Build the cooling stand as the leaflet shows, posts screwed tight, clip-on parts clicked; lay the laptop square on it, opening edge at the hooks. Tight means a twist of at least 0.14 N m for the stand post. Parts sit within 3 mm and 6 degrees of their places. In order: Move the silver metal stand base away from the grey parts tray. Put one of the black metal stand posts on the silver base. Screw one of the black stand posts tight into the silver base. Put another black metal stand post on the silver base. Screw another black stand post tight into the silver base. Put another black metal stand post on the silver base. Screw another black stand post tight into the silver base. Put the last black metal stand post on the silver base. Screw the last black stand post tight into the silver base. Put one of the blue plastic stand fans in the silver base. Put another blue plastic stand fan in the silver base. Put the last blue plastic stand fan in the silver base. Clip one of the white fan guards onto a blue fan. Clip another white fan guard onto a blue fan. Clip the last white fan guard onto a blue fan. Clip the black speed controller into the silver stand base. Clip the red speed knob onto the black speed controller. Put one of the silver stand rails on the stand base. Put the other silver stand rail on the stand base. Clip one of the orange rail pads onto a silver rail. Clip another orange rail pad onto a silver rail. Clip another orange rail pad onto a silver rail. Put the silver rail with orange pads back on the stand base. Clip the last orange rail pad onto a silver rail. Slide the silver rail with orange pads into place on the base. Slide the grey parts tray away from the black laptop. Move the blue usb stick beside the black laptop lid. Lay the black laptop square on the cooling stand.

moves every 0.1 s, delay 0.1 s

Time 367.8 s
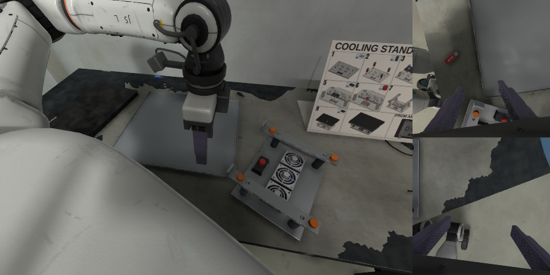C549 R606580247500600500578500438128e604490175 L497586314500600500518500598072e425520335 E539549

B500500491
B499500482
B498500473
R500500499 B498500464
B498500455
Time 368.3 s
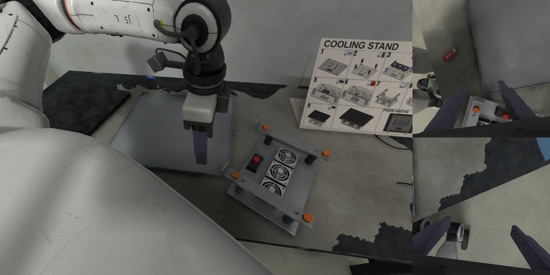C549 R607580247500600500578500438128e603490173 L497586314500600500518500598072e427520336 E539549

L501500500 B497500448
R500500499 B497500442
B497500436
B496500430
B496501426
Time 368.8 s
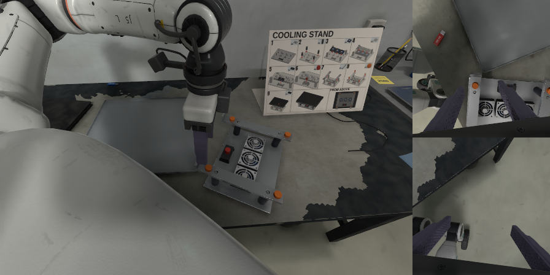C549 R606580246500600500578500438128e603490171 L498586314500600500518500598072e429520337 E539549

L500500499 B496501424
R500500500 B496500423
B496500422
B496500422
B496500424
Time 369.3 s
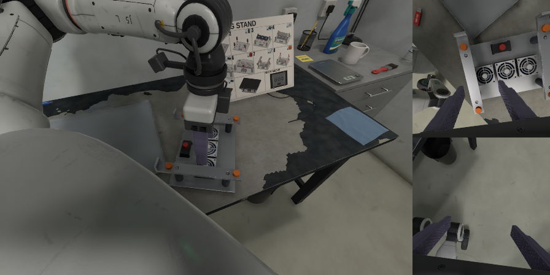C549 R606580246500600500578500438128e603491171 L498586314500600500518500598072e429520337 E539549

B496500427
B496501431
B497501435
B497500441
B497500448
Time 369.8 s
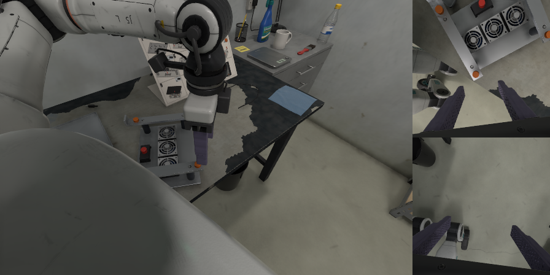C549 R607580246500600500578500438128e603491172 L498586314500600500518500598072e428520336 E539549

B498500456
R500499501 B498500464
B499500472
B499500481
L499500501 B500500491
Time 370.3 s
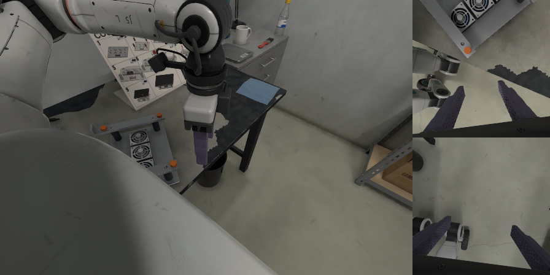C549 R607580247500600500578500438128e604490174 L498586314500600500518500598072e426520336 E539549

R499500501 B497500497
B488500496
R500500500 B477500491
L499499498 B466500486
B457501483
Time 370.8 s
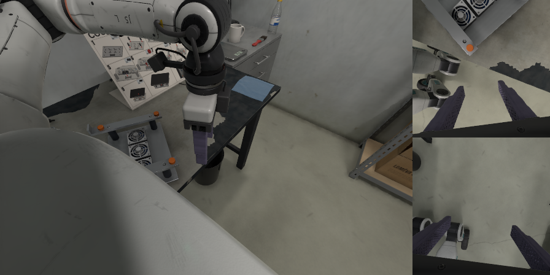C549 R607580247500600500578500438128e602490172 L497586314500600500518500598072e425520334 E539549

B449501480
B443501477
B438501475
R500500499 B436502474
L500500500 B436502474
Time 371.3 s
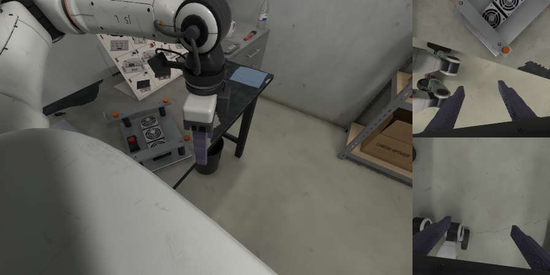C549 R607580247500600500578500438128e601490171 L497586314500600500518500598072e424520333 E539549

B438502474
B442501476
B447501478
B454501481
R500500501 B463501485
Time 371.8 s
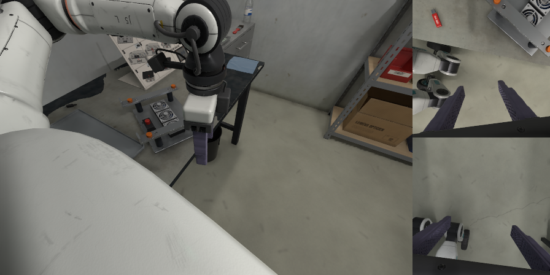C549 R607580247500600500578500438128e602491172 L498586314500600500518500598072e425520334 E539549

B473500489
B484500494
hold
B500500507
B501500519
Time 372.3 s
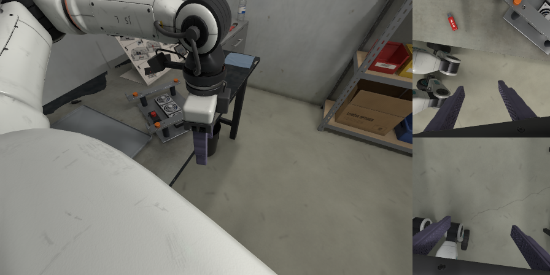C549 R607580247500600500578500438128e604490176 L498586314500600500518500598072e425520335 E539549

B500500531
R499500501 L499500500 B499500542
L499500500 B499500551
B499500560
L499500500 B500500567
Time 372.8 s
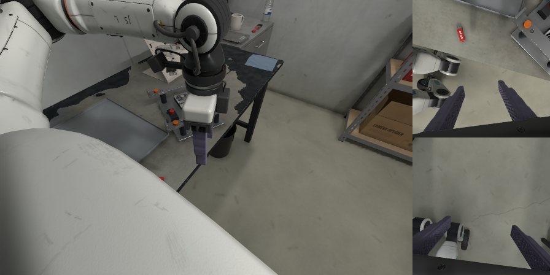C549 R606580247500600500578500438128e605490178 L497586314500600500518500598072e422520333 E539549

R499499501 B500500571
B500500573
R500500500 B500500574
B500500573
B500500569
